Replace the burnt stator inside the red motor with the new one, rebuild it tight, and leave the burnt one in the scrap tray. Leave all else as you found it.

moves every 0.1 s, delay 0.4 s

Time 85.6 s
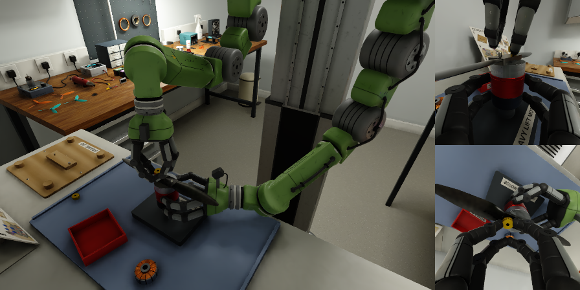C533 R467596364501598480600500505012t517487644i518515645m482504644r482496644e506554440 L473615365400500503503500600049t519532646i518467646m482466646r482533646e594578397

R503497508501444500500e491490486 Li501547479m501548478r501454480e500501500
R502497508500444500500e492489487 Li501547479m501548478r501454480
R501497508500444500500e495487488 Li501547479m501548478r501454480e499499499
R499497508500444501500e496488489 Li501547479m501548478r501454480e499501499
R498497508500444501500t502537474i499448454e498491490 Li501547479m501548478r501454480
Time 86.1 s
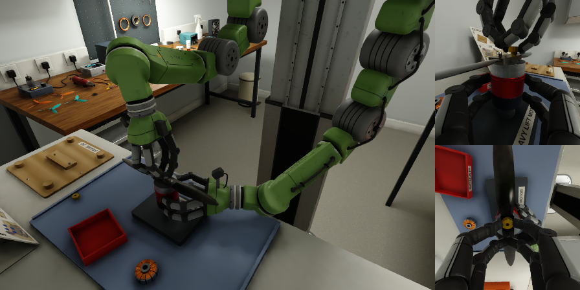C533 R470596366517598491547500589012t517486645i518514645m482504644r482496644e503547435 L473615365400500503503500600049t519532646i518467646m482466646r482533646e594578397

R497497507500450500500e499491493 Li501547479m501548478r501454480e499500499
R497497505500461500500e500495495 Li501547479m501548478r501454480
R497497503500475501500 Li501547479m501548478r501454480
R499497502500489501500 Li501547479m501548478r501454480
Li501547479m501548478r501454480
